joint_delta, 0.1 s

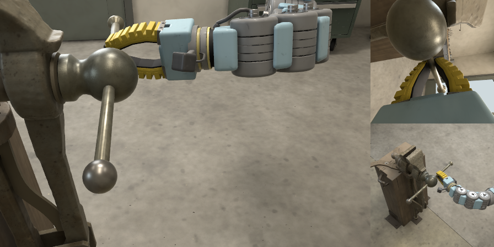R joints 37 9 2 20 -80 -31 161, 325 -576 737, -62 -78 -12, -5 -12 99, 12. Torso joints 17. Base. Camera 816 -730 977, -68 41 -60, 51 86 0

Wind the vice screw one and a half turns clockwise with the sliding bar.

R503499500500502501504538 B500500500
